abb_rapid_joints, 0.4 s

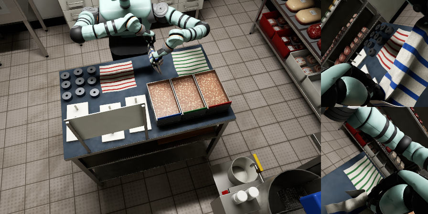R joints 122 37 -66 105 128 -69 19, 366 128 1050, 7 2 -100, -14 99 1, 0, tips 15 41 102, 17 52 104, 4 41 105. L joints 86 70 -39 103 140 -95 1, 509 161 1029, 7 1 -100, -13 99 0, 0, tips 12 -56 95, 17 -39 100, 1 -54 104. Torso joints 148. Base. Camera 1399 67 2075, -50 6 -87, 12 99 0
T_ROB_R: MoveAbsJ [122.2,36.5,-66.5,104.9,128.2,-68.9,18.7], vmax, fine, tool0;
T_ROB_R: g_MoveTo 0.0;
T_ROB_R: Set_thumb [15.1,41.3,101.6];
T_ROB_R: Set_index [17.3,52.3,104.2];
T_ROB_R: Set_middle [4.4,40.7,104.7];
T_ROB_L: MoveAbsJ [86.2,70.4,-39.4,103.4,140.4,-94.6,1.1], vmax, fine, tool0;
T_ROB_L: g_MoveTo 0.0;
T_ROB_L: Set_thumb [11.7,-56.0,95.1];
T_ROB_L: Set_index [17.4,-38.8,99.7];
T_ROB_L: Set_middle [1.4,-54.0,103.7];
Set_torso [147.8];
Set_base [0.0,0.0,0.0];

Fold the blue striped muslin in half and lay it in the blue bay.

T_ROB_R: MoveAbsJ [121.8,33.8,-66.2,97.0,126.3,-71.0,12.6], vmax, fine, tool0;
T_ROB_R: Set_thumb [15.0,50.7,97.3];
T_ROB_R: Set_index [17.3,44.3,101.2];
T_ROB_R: Set_middle [4.3,34.7,101.7];
T_ROB_L: MoveAbsJ [87.3,67.5,-38.9,96.0,136.4,-96.0,-4.7], vmax, fine, tool0;
T_ROB_L: Set_thumb [18.4,-72.8,81.2];
T_ROB_L: Set_index [16.2,-26.8,92.4];
T_ROB_L: Set_middle [3.5,-43.0,98.7];
